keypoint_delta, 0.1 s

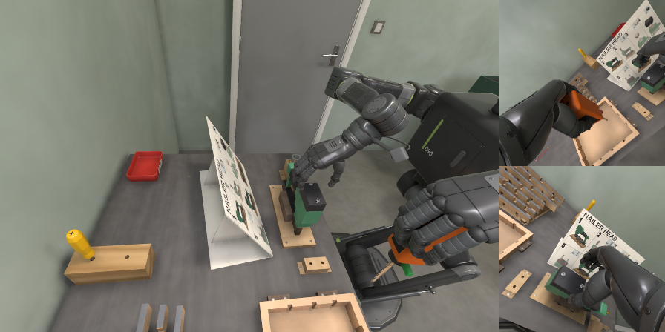R 212 415 400, 1 100 1, -99 1 -14, 72, tips 15 4 124, 21 90 125, 4 90 125, -12 91 122, -28 92 108. L 264 257 162, 1 100 0, 100 -1 -9, 36, tips 16 -21 124, 20 -72 125, 4 -72 125, -12 -65 122, -28 -68 109. Base. Camera 675, 6 67 74, 100 -8 0

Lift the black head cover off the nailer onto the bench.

R501511500494501498503500499t500500500i500500500m500500500r500500500l500501500 L500499500486500502515500499t504460485i500525492m500515494r500500500l500500500 B500500500
